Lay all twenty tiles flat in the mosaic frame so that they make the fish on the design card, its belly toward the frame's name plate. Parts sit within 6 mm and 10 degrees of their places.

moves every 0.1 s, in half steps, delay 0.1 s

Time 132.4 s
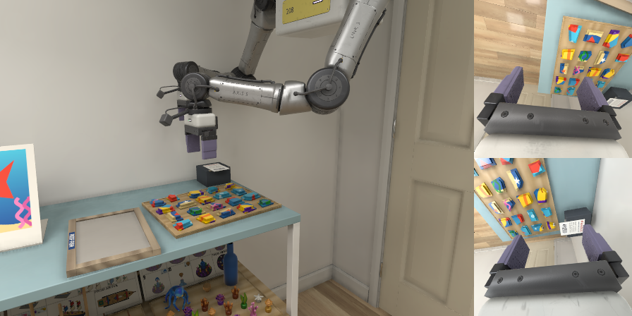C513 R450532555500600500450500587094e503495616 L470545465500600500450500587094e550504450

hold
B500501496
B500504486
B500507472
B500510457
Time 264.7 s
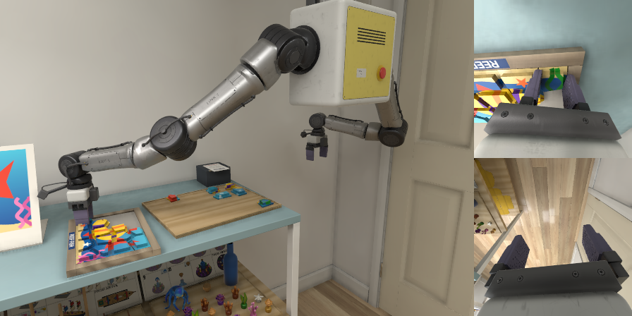C513 R593589625500600500578500563094e662551582 L375600482500600500480500598038e452534464

hold
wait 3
L500476500
L506456501500504500500
L529462506500526500500
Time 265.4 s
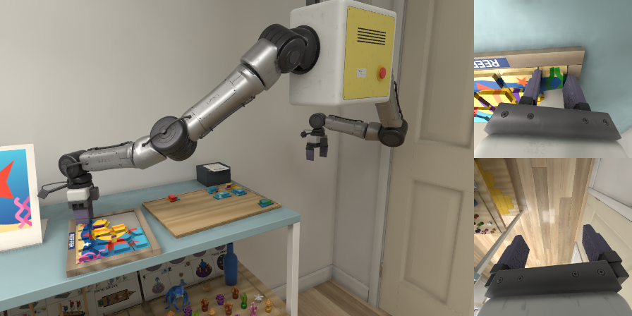C513 R593589625500600500578500563094e662551582 L375600482500600500480500598040e452534463

L562482513500552500509
L596494521500576500500
L615498524500590500500
L621500524500598497500
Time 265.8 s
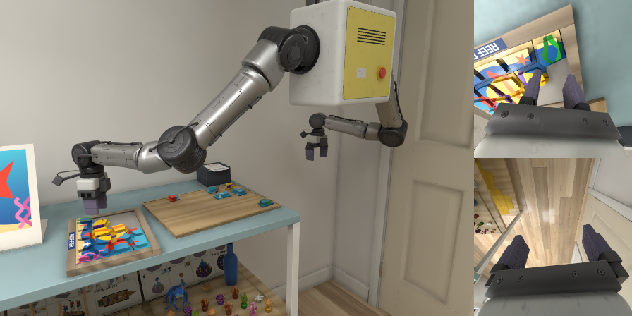C513 R593589625500600500578500563094e662551582 L387593485499600500515500599040e461540450

L620502527500600497500
L620502527500600497500
L620502527500598497500
L620502527502598499500
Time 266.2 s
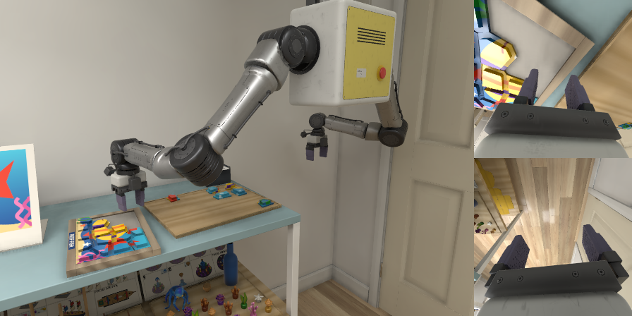C513 R593589625500600500578500563094e662551582 L409593490499600500571501571049e471542434

L620502527502600499500
L622502526499600498500
L620500527499600498500
L620500527500598497500e496484485
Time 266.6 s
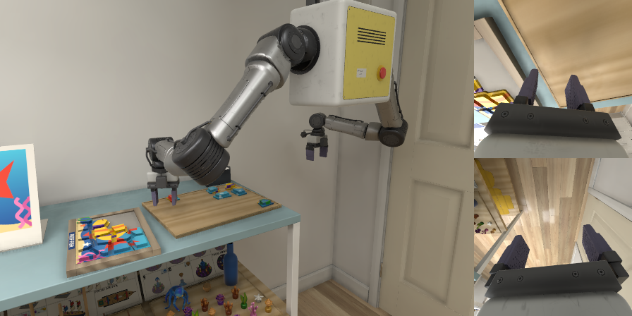C513 R593589624500600500578500563094e662551582 L439593497499600500600501496049e474537424

L620502527500598497500e496492495
L620502527502600499500e494498505
L620500527502600499500
L620500527500598500500
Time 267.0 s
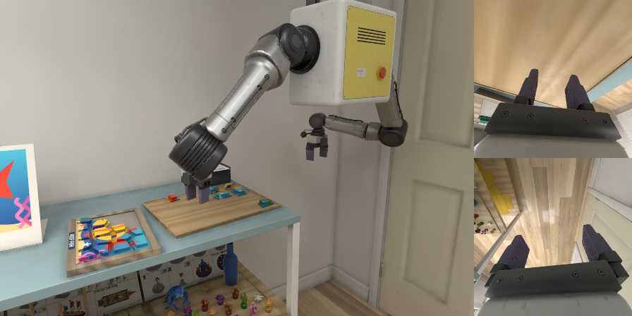C513 R593589625500600500578500563094e662551582 L464593503500600500571500430049e473535423

L620500527500598500500
L620502527499598498500
L619502528499598498500e514544549
L618500527500596497500e519548556
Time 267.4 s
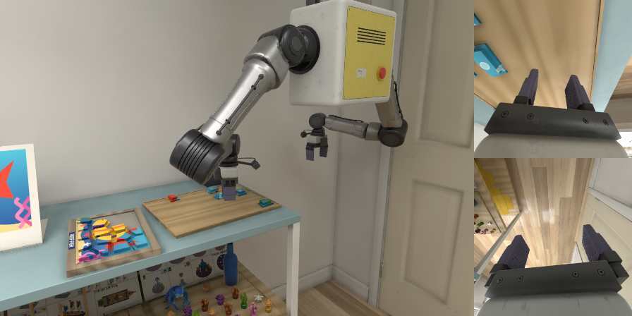C513 R593589625500600500578500563094e662551582 L487593508499600500515500401049e472540430

L616502525500594497500e520548560
L594502522500576500500e519540556
L566504515500554500500
L533512508500530500500
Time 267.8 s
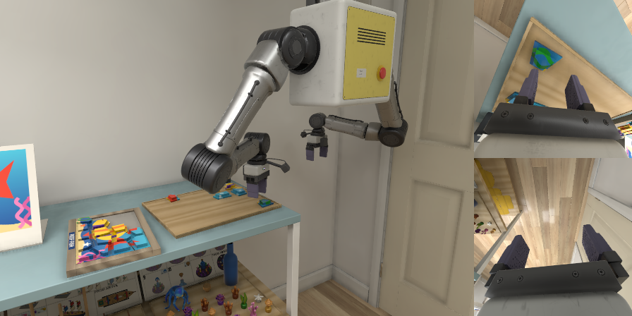C513 R593589624500600500578500563094e662551582 L512593514500600500447500415049e477550442

L510516503
L500514500
L500510500
hold
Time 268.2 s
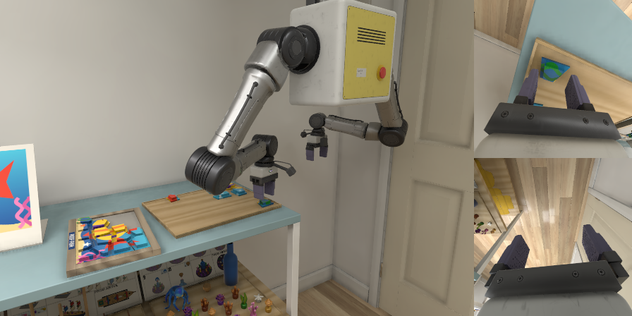C513 R593589624500600500578500563094e662551582 L518596516499600500432500427049e478551445

L499502498
hold
L500500500
L500502500
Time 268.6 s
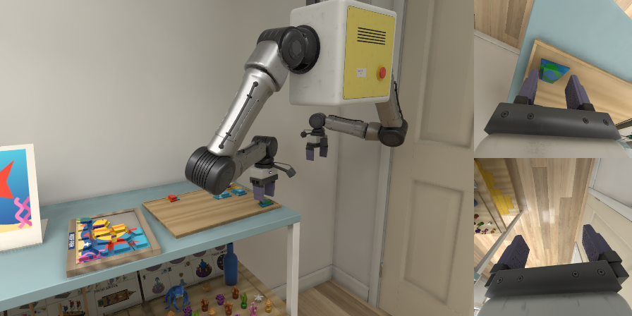C513 R593589624500600500578500563094e662551581 L518597516500600500432500427049e478551445

L500512500
L500522500
L500524500
L500518500
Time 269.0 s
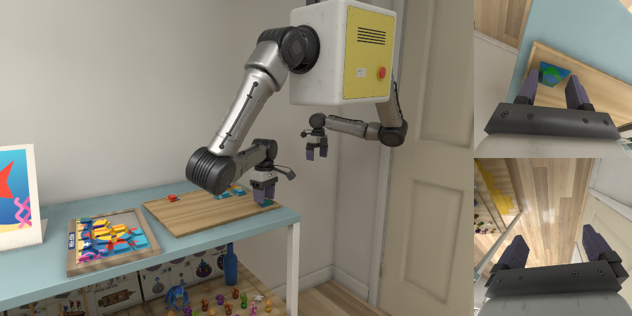C513 R593589624500600500578500563094e662551582 L518600516500600500432500427049e478552444

L500510500
hold
hold
L500498500500502500483
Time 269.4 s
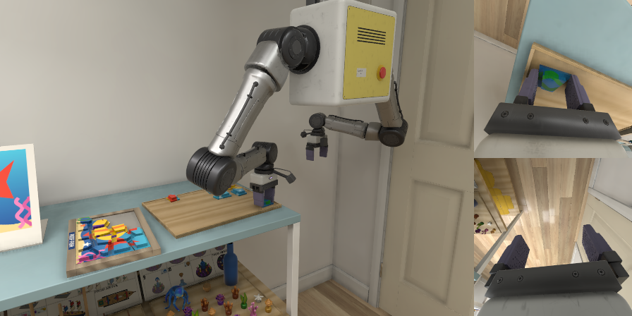C513 R593589625500600500578500563094e662551582 L518602516500600500432500426049e478552444

hold
L500500500
hold
hold
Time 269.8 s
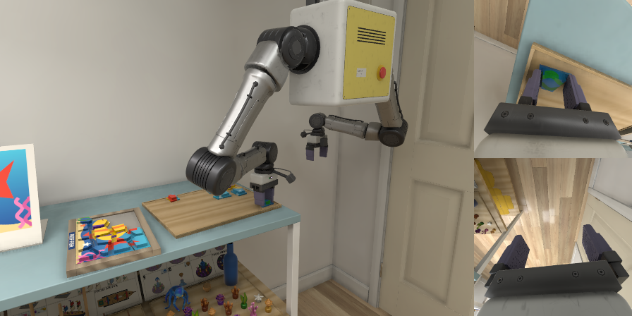C513 R593589625500600500578500563094e662551582 L518602516499600500432500427037e478552444

hold
hold
L500500500500500500496
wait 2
L500476500
L494454499500496500500
L465454494500478500500
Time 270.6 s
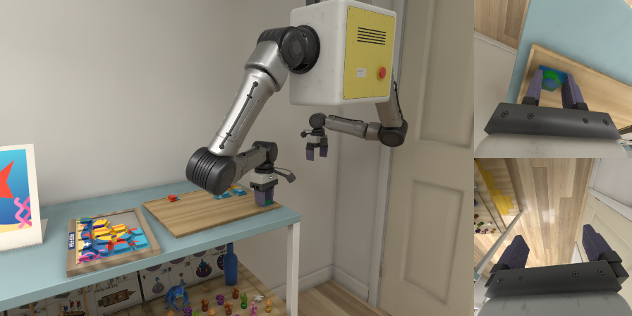C513 R593589625500600500578500563094e662551582 L518601515499600500432500427035e478551444

L430468487499456498500
L397482480500436500500e471454444
L376492475500420500500e472446436
L367498472500414500500e471440442
